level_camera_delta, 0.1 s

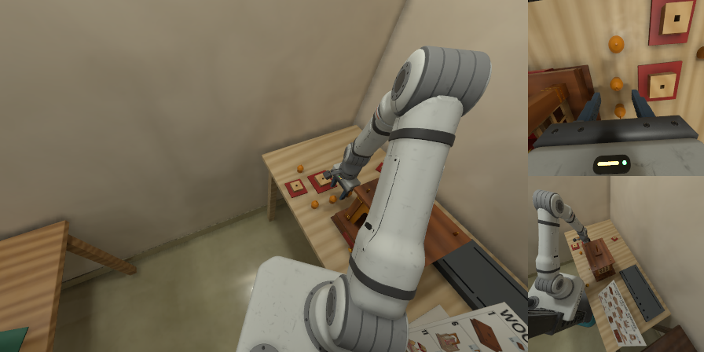R 306 729 459, 0 100 0, -37 0 93, 56. Base. Camera 819, 0 81 59, 100 0 0

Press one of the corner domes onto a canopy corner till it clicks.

R500506500 B500500500
